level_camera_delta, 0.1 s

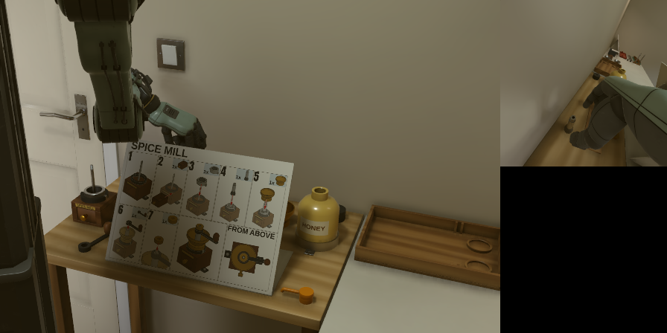R -166 699 1600, 12 95 29, 96 -5 -26, 41, tips 19 15 149, 19 97 150, 7 52 90, -13 48 79. Base. Camera 848, 1 43 90, 100 -2 0

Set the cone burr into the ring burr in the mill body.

R523515507500499500501t500499500i500500500m500500499r500500500 B500500500
